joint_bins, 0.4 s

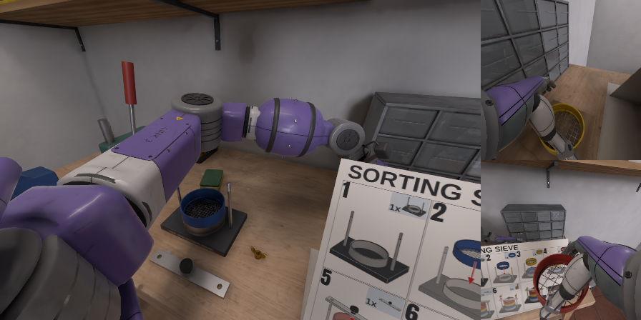R joints 151 79 -77 120 -74 79 -120, 422 -221 310, 1 49 -87, 100 -4 0, 96, tips 18 -20 120, 21 101 123, 3 101 123, -14 97 120. L joints 129 46 -103 90 106 -38 29, 608 90 87, -15 -46 -87, -95 31 0, 96, tips 15 33 110, 21 -126 110, 4 -127 112, -13 -127 108. Torso joints 373. Base. Head 52 30. Camera 160 71 397, 54 68 -50, 78 -62 0

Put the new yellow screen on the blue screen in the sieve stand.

128 128 128 128 128 128 128 242 128 128 128 128 128 128 128 128 128 128 128 128 124 128 128 128 126 131 127 255 128 124 131 128 131 131 128 133 132 128 133 131 128 128 128 128 128 128
